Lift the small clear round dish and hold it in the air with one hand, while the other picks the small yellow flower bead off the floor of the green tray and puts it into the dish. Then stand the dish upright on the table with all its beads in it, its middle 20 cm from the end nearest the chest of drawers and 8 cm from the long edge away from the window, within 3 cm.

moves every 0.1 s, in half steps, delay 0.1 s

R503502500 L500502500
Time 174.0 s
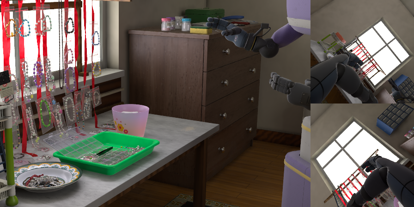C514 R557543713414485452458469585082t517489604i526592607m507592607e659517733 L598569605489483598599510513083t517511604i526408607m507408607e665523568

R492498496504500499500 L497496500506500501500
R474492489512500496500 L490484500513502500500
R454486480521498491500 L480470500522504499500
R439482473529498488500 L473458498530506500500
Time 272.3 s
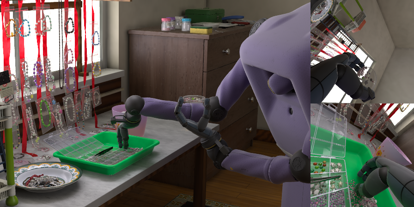C514 R474653713500600500473500596017t516524606i526557607m507557607e558615701 L532590623500400500600500494060t517498606i526422607m507422607e605621573

R500500490502514499500
R500500490500512500500
R499500496
R502500499500502500500
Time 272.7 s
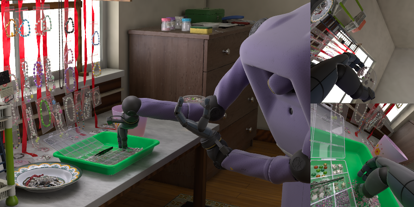C514 R474653712500600500482500598017t516524606i526557607m507557607e556613698 L532590623500400500600500494060t517498606i526422607m507422607e605621573

hold
hold
hold
hold
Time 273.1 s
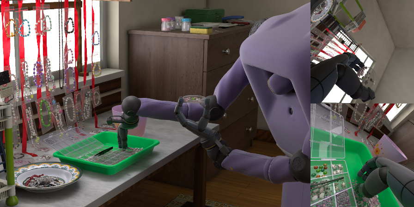C514 R474653712500600500482500598017t516524606i526557607m507557607e555613698 L532590623500400500600500494060t517498606i526422607m507422607e605621573

hold
hold
hold
hold
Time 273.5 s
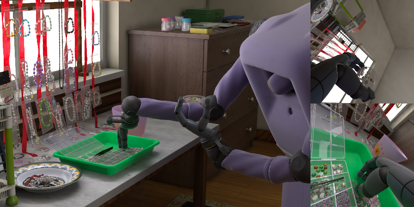C514 R474653712500600500482500598017t516524606i526557607m507557607e555613698 L532590623500400500600500494060t517498606i526422607m507422607e605621573

hold
hold
R501494502
R501486502500498500500
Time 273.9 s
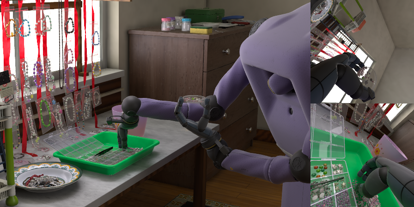C514 R474653712500600500482500598017t516524606i526557607m507557607e555613698 L532590623500400500600500494060t517498606i526422607m507422607e605621573

R501484502500486500500
R502486503501474502500
R504488505501466502500
R502490503500462500500t500501500i500498500m500498500
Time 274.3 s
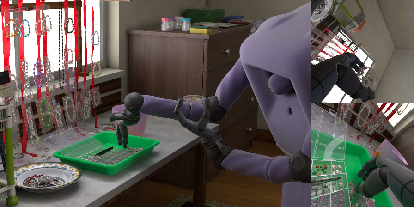C514 R474650712500600501473499596017t516524606i526557607m507557607e557614700 L532590623500400500600500494060t517498606i526422607m507422607e605621573

R504492505500462500500t501507499i500496499e518508537
R504492505500462500500t500503500i500496500m500496500
R504492505498462501500t501509498i500494498m500497499
R502490503498462501500t500499500i500499500m500501500
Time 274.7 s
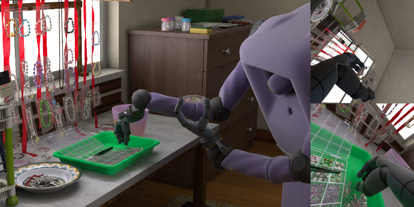C514 R474648713500600501444499583010t517528605i526554606m507554606e562617707 L532590623500400500600500494060t517498606i526422607m507422607e605621573

R502490503500462500500t501507498i500495498m500498499
R504492505500462500500t500497501i500501501m500501501
R504492505500462500500
R504492505498464501500
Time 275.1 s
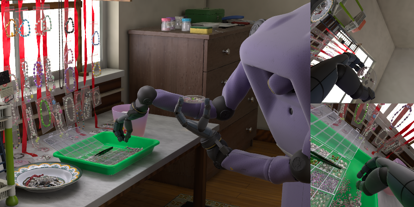C514 R475646714500600500423500564006t517531605i526552606m507552606e567617715 L532590623500400500600500494060t517498606i526422607m507422607e605621572

R502490503498464501500
R504490502500464500500
R502492503500466500500
R504494505498468501500
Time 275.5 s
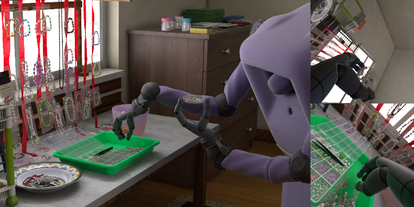C514 R475644715500600500409500540010t517528605i526553607m507553607e570616722 L532590623500400500600500494060t517498606i526422607m507422607e605621572

R502494503498474501500
R503496500500482500500
R503496500501490502500
hold
